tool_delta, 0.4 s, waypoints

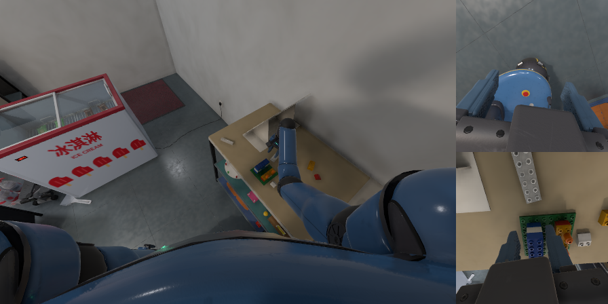R 273 773 496, -7 100 -7, 69 0 -73, 39. L -460 1080 -32, 0 100 0, 6 0 100, 94. Base. Camera 1732, 0 84 54, 100 0 0

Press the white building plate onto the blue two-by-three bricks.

R565505542500510492500 L500500500 B500500500
